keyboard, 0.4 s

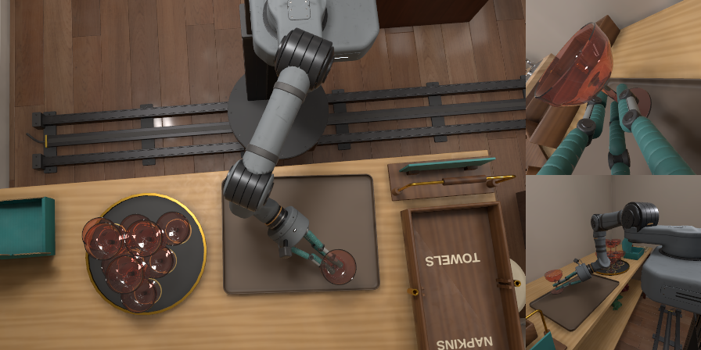R 199 1327 -21, 75 33 -57, -61 0 -79, 16. Base. Camera 2253, 1 99 17, 100 -1 0

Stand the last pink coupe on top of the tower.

> a66 r61 w10 e6 x16
